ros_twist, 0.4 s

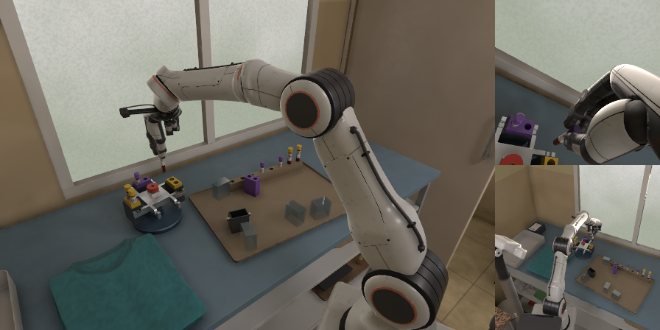R 807 -175 212, 4 -5 -100, 83 -55 6, 5, tips 21 52 176, 34 77 178, 9 80 177, -14 60 80, -31 59 72. Base. Camera 121 467 709, 42 -74 -52, -87 -50 1

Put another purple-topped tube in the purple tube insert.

twist: {linear: {x: 0.084, y: 0.103, z: -0.009}, angular: {x: 0.00, y: -0.02, z: 0.09}}
gripper: {position: 0.000}
thumb: {thumb_x: 0.000, thumb_y: 0.000, thumb_z: 0.000}
index: {index_x: 0.000, index_y: 0.000, index_z: 0.000}
middle: {middle_x: 0.000, middle_y: 0.000, middle_z: 0.000}
ring: {ring_x: 0.000, ring_y: 0.000, ring_z: 0.000}
little: {little_x: 0.000, little_y: 0.000, little_z: 0.000}
cmd_vel: {linear: {x: 0.000, y: 0.000}, angular: {z: 0.000}}
